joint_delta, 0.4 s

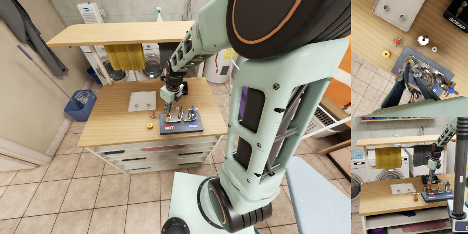R joints -23 17 6 116 7 37 -35, 425 252 137, 11 18 -98, 86 -52 0, 6. Torso joints 368. Camera -6 146 646, 60 9 -80, 15 -99 0

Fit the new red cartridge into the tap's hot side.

R501509501506500484499494
